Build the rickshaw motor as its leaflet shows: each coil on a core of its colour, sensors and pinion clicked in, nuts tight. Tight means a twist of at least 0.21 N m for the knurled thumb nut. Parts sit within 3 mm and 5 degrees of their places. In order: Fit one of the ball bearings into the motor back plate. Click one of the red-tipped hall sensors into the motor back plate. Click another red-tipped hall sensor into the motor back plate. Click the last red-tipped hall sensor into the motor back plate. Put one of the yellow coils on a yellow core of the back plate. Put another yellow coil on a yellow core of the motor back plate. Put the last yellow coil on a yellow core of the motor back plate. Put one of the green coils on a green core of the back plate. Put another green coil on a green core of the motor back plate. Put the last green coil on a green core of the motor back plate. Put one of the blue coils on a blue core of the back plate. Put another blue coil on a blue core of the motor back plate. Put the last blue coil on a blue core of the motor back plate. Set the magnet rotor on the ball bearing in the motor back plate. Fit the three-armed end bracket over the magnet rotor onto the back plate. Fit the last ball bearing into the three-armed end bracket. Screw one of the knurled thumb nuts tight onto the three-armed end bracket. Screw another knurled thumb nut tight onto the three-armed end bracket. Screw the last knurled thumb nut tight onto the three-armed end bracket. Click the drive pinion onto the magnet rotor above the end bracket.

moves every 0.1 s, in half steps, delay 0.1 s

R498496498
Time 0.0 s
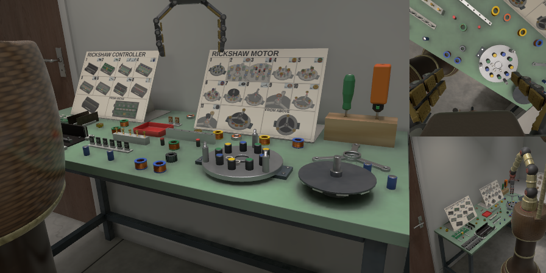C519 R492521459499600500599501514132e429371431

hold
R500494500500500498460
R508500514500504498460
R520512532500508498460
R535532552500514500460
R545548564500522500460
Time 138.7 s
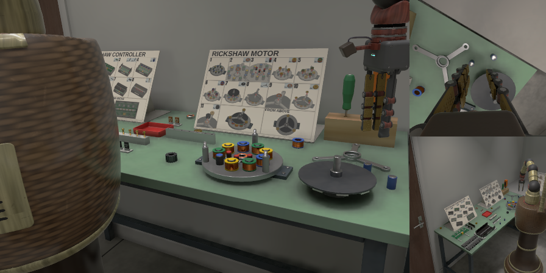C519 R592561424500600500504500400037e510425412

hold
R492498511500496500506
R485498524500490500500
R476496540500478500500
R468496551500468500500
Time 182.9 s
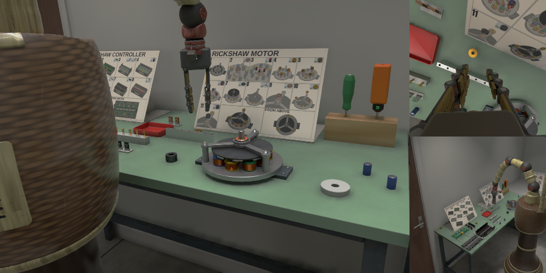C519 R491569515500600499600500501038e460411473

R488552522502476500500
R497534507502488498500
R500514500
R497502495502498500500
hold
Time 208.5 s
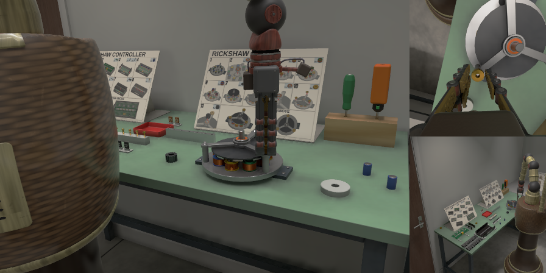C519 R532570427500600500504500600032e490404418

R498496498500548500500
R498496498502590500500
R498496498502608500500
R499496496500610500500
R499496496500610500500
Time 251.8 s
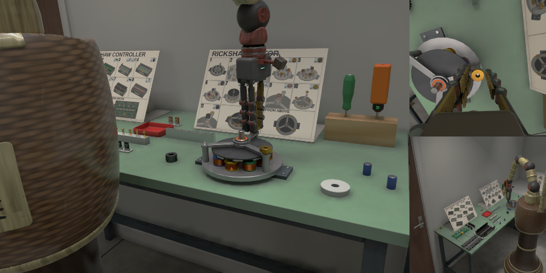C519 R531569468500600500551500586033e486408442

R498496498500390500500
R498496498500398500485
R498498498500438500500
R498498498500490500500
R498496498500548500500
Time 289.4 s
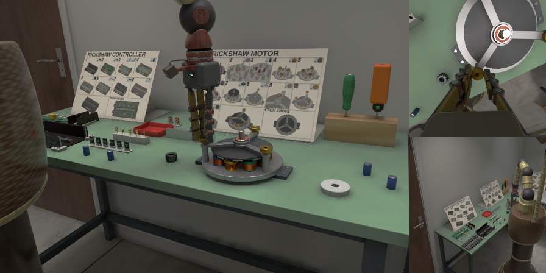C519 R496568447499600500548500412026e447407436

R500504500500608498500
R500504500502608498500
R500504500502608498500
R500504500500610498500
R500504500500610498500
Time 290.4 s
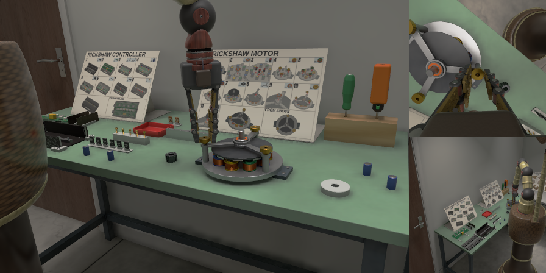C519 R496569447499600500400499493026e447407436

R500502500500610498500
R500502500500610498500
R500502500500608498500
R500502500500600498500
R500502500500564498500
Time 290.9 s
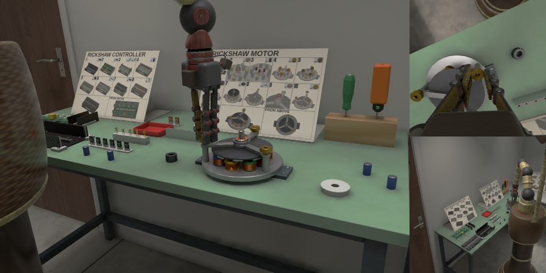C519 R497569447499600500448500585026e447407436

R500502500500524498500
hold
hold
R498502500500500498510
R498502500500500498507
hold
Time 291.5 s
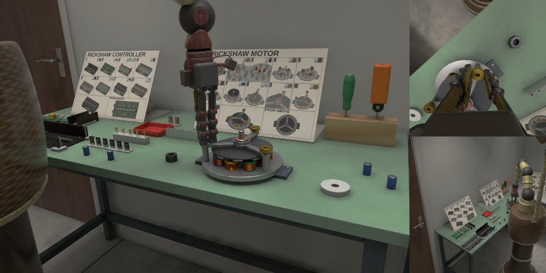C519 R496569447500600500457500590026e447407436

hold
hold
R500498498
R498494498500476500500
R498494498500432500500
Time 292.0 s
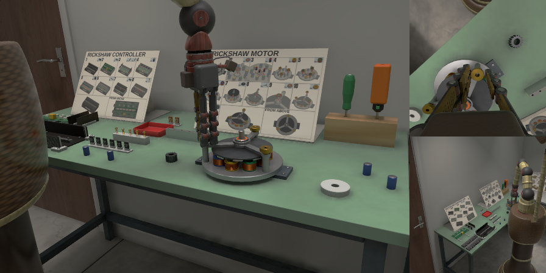C519 R497570447500600500455500589033e447408436

R498496498500400500500
R498498498500390500500
R498498498500390500500
R498496498500390500500
R498496498500390500500
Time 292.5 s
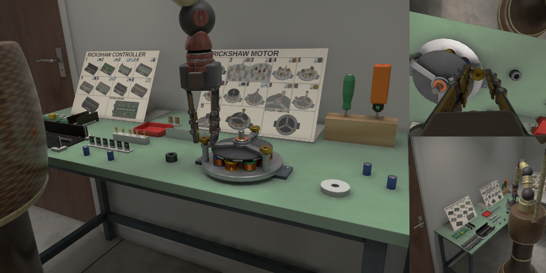C519 R497569447500600500401500517033e447408436

R498496498500390500500
R498498498498390500500
R498498498498390500500
R498498500500390500500
R498496500500390500500
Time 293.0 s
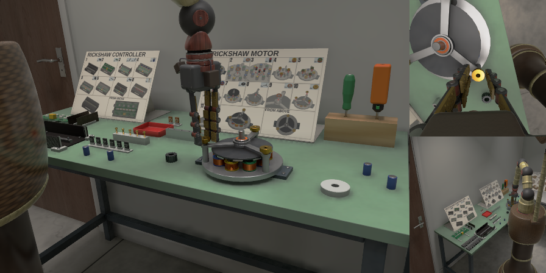C519 R497569447500600500443500418033e447408436

R498496498500390500500
R498496498500390500500
R498498498498390500500
R498498498498390500500
R498496498500390500500
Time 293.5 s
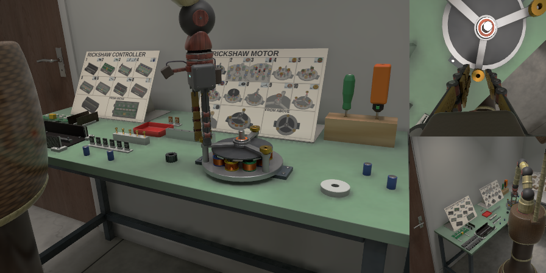C519 R497570447500600500542500409033e447408436

R498496498500390500500
R498496498498390500500
R498498498498390500500
R498496500500390500500
R498496500500390500500
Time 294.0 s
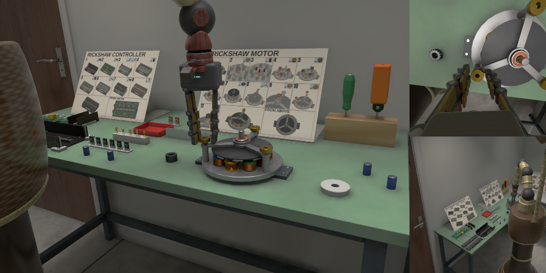C519 R497569447500600500598500480033e447408436

R498496498500390500500
R496498497500390500500
R498498498500390500500
R498496498498390500500
R498496498500416500485
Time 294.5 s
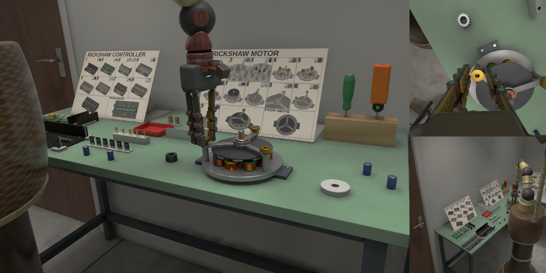C519 R497569447500600500559500581033e447408436

hold
R498498498500520500500
R498496498500570498500
R498496500500600498500
R498496500500610500500
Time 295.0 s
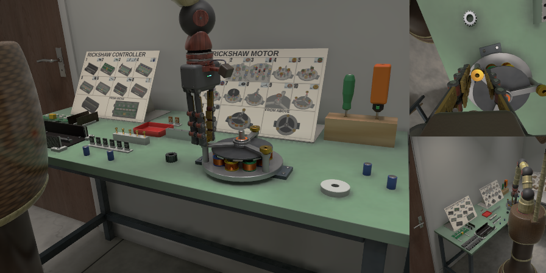C519 R497569447500600500579500561026e447407436

R498498500502610500500
R498496500502608500500
R498496500500610500500
R498496500500610500490
R498496500502610498500
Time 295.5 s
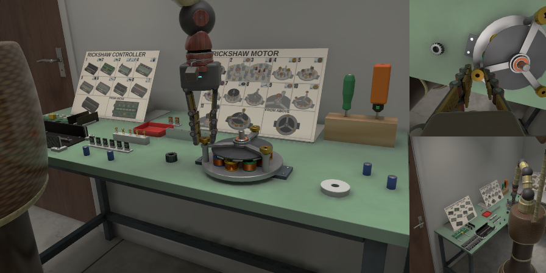C519 R497569447500600499596500473025e447408436

R498496500502610498500
R498496500502610500500
R498496500502610500500
R498496500502610500500
R498496500502610500500
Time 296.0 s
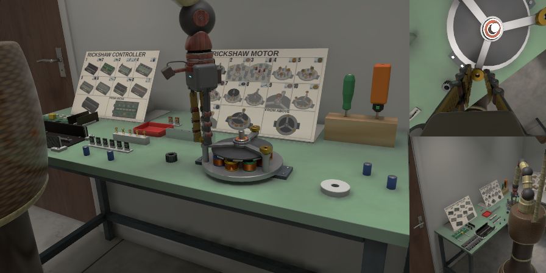C519 R497569447500600500516500401025e447408436

R500496500502610498500
R500496500502610498500
R500496500502610498500
R500496500502610498500
R500496500502610498500
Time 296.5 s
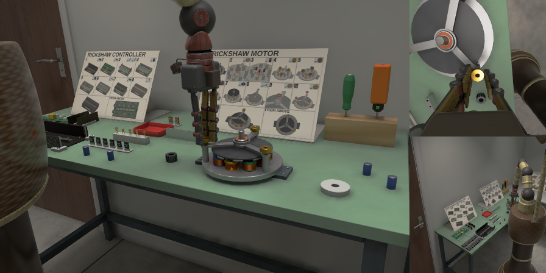C519 R496570447499600499431499428025e447408436

R500496500502610498500
R500496500502610498500
R500496500500610498500
R500496500500610498500
R500496500500610498500
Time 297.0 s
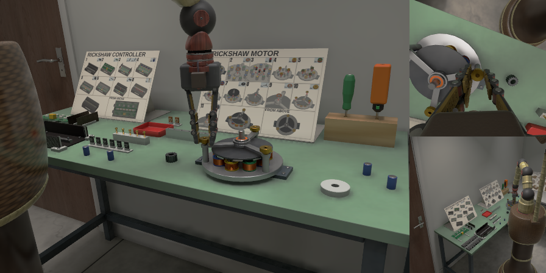C519 R496570447499600500406499533025e447408436

R500496500500610498500
R500496500500610498500
R500496500500586498510
R500496500500540498507
hold
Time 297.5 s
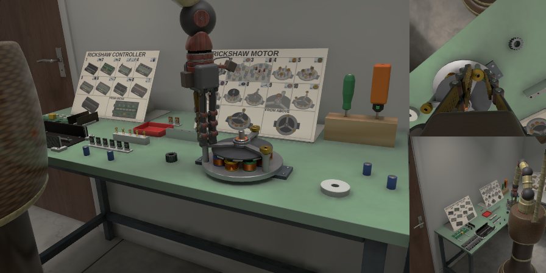C519 R496570447499600500458500591025e447408436

hold
hold
R498496498
hold
hold
hold
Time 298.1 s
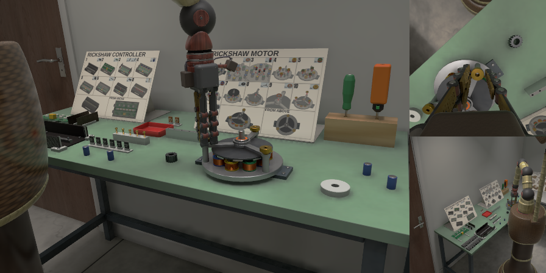C519 R497569447500600500457500590033e447408436

hold
R498496500500454500500
R498496500500408500500
R498496498500390500500
R498498498500390500500
R498498498500390500500
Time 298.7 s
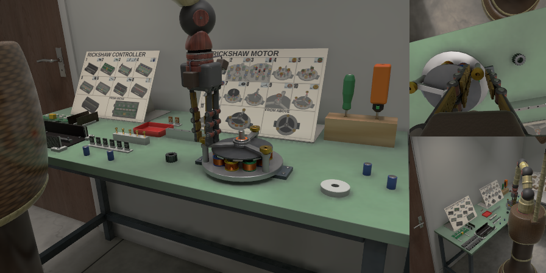C519 R497569447500600500417500555032e447408436

R498496498500390500500
R498496498500390500500
R498496498500390500500
R498496498500390500500
R498496498500390500500
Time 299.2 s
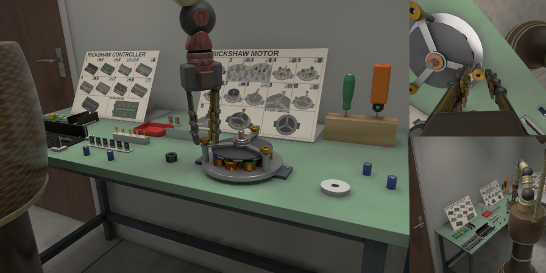C519 R497569447500600500415500447032e447408436

R498498498498390500500
R498498498498390500500
R498496500500390500500
R498496498500390500500
R498496498500390500500
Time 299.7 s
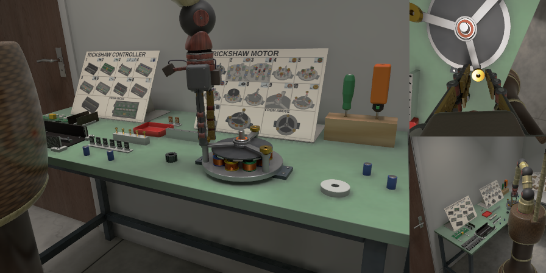C519 R497569447500600500492500400032e447408436

R496498497500388500500
R498498498500388500500
R498496498498390500500
R498496498498390500500
R498496500500390500500
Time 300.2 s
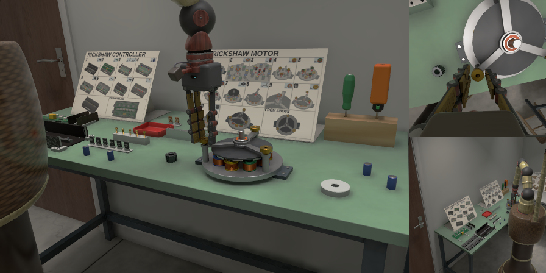C519 R497569447500600500582500443032e447408436

R498498500500390500500
R498496498500390500500
R498496498500390500500
R498496498500390500500
R498498498500390500500
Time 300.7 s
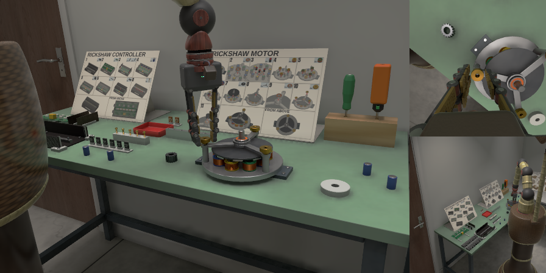C519 R497569447500600500591500541032e447407436

R498498498500390500500
R498496498500390500500
R498496500500398500485
R498496500500440498500
R498496498500490498500
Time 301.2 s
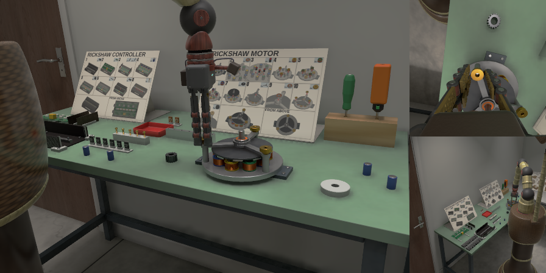C519 R497569447499600500513500599032e447408436

R498496498500546500500
R498498498500588500500
R498498498500608500500
R498498500502610500500
R498498500502610498500
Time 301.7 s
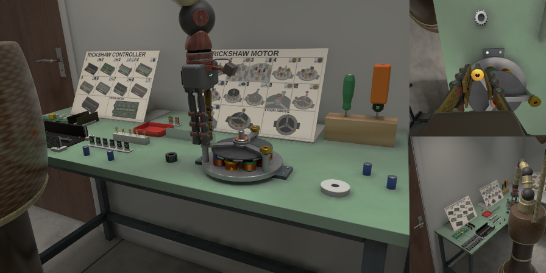C519 R497569447500600500556500583026e447407436

R498498500500610498500
R498498500500610500500
R498498500502610500500
R498498500502610498500
R498496500502610498500
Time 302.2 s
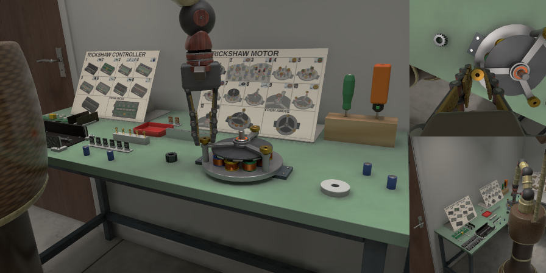C519 R497569447500600499599500484026e447408436

R500496500502610498500
R500496500502610500500
R500496500502610500500
R500496500500610498500
R500496500500610498500
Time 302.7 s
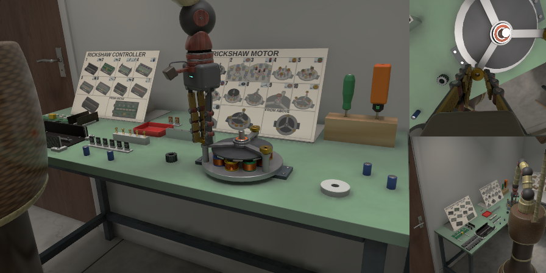C519 R496569447499600500536500407026e447408436

R500496500502610498500
R500496500502610498500
R500496500500610498500
R500496500500610498500
R500496500502610498500
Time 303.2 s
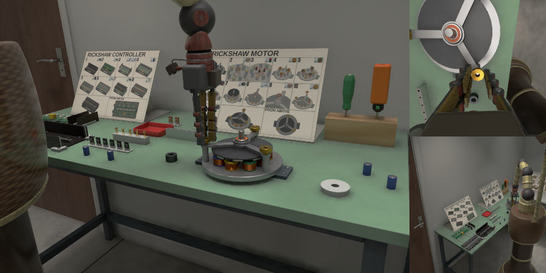C519 R496570447500600499447499415026e447408436

R500496500502610498500
R500496500502610498500
R500496500502610498500
R500496500500610498500
R500496498500610498500
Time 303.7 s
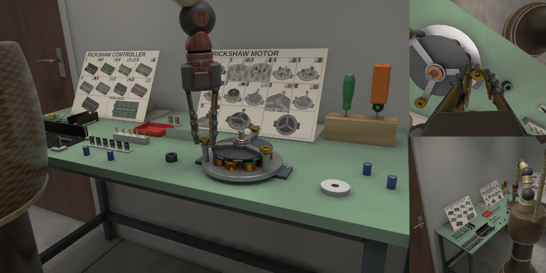C519 R496570447499600500400499502026e447408436

R500496498500610498500
R500496498502610498500
R500496498502604498510
R498496500500564500507
hold
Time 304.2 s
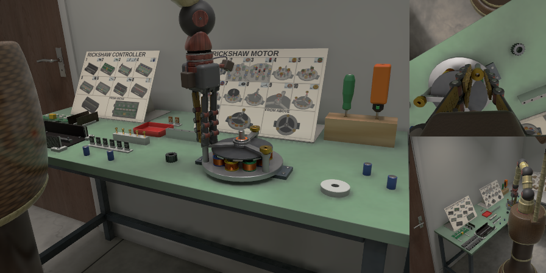C519 R497570447500600500454500589026e447408436

hold
hold
R496496497
hold
hold
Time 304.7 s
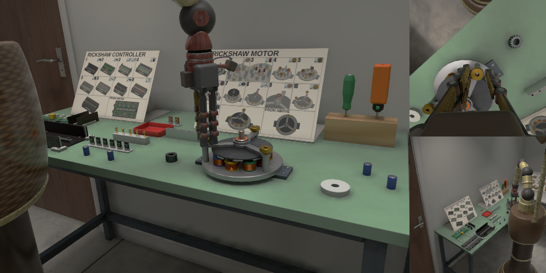C519 R497569447500600500457500590033e447408436

hold
hold
R498496498500454500500
R498496498500408500500
R498498498500392500500
R498498498500390500500
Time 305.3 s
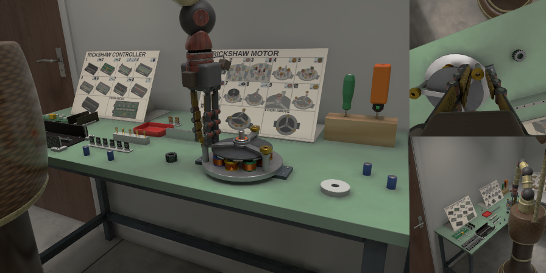C519 R497569447500600500417500555033e447408436

R498496500500390500500
R498496500500390500500
R498496498500390500500
R498498498500390500500
R498496498500390500500
